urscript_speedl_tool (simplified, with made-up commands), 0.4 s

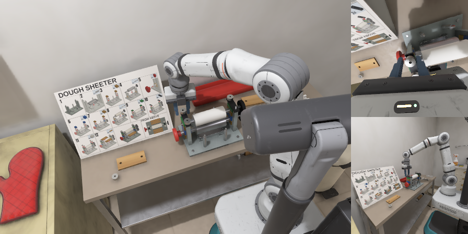R -54 774 702, 0 100 -1, 100 0 10, 33. Base. Camera 1697, -8 75 65, 99 10 0

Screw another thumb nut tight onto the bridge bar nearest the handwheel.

speedl(in_tool([0.000, 0.000, -0.001, -0.01, 0.00, -2.08]), a=5)
rq_move(179)
set_base([0.000, 0.000, 0.000])
